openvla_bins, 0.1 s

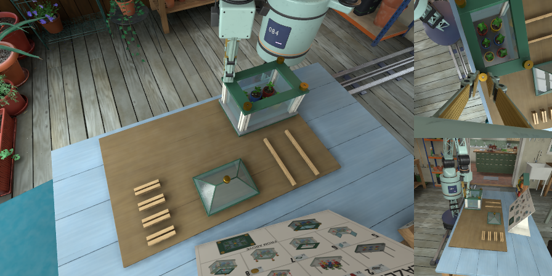R 72 -220 708, 0 50 86, -1 86 -50, 24. Base. Camera 680, -1 -50 -86

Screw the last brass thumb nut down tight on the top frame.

128 128 128 128 144 156 30 128 128 128
